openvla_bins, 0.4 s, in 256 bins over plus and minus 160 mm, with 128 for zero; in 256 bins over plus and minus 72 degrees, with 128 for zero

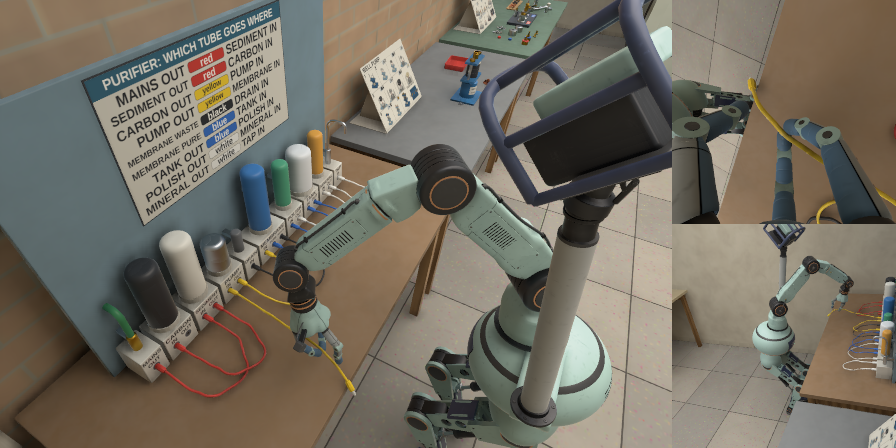R -35 300 987, 22 83 51, -75 -19 63, 30, tips 0 -52 147, 6 4 146, -7 4 146. Base. Camera 1766, 0 -73 -68

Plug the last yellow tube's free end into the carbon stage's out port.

163 154 115 105 150 105 49 128 128 128 128 128 128 128 128 128 128 128 128
